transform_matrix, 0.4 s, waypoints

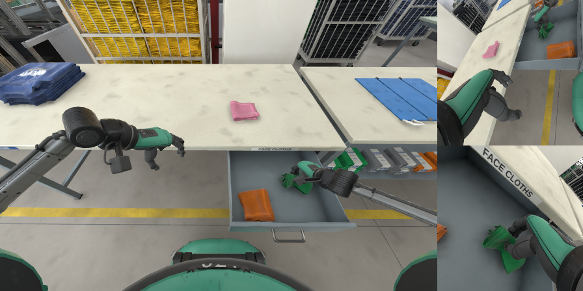R 408 -330 705, 0 -1 -100, 100 0 0, 8, tips 17 38 123, 22 62 125, 5 59 125, -11 43 56, -22 41 51. L 380 156 900, -1 0 -100, -65 76 1, 67, tips 15 -6 124, 24 -88 125, 6 -88 125, -10 -40 66, -21 -39 60. Base. Head 0 45. Camera 137 0 1284, 61 0 -79, 0 -100 0
right matrix: 0.005 1.000 -0.004 0.408 1.000 -0.005 -0.005 -0.330 -0.005 -0.004 -1.000 0.705; gripper: 0.008; thumb: 0.017 0.038 0.123; index: 0.022 0.062 0.125; middle: 0.005 0.059 0.125; ring: -0.011 0.043 0.056; little: -0.022 0.041 0.051
left matrix: -0.758 -0.652 -0.011 0.380 -0.652 0.758 -0.002 0.156 0.009 0.006 -1.000 0.900; gripper: 0.067; thumb: 0.015 -0.006 0.124; index: 0.024 -0.088 0.125; middle: 0.006 -0.088 0.125; ring: -0.010 -0.040 0.066; little: -0.021 -0.039 0.060
base: 0.000 0.000 0.000
head: 0.001 0.779

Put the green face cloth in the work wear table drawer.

right matrix: 0.006 1.000 0.000 0.408 1.000 -0.006 -0.006 -0.330 -0.006 0.000 -1.000 0.698; gripper: 0.000; thumb: 0.019 0.064 0.110; index: 0.021 0.047 0.119; middle: 0.005 0.045 0.118; ring: -0.010 0.042 0.056
left matrix: -0.764 -0.646 -0.010 0.380 -0.646 0.764 -0.001 0.156 0.009 0.006 -1.000 0.901; thumb: 0.014 -0.006 0.125
base: 0.001 0.000 0.000
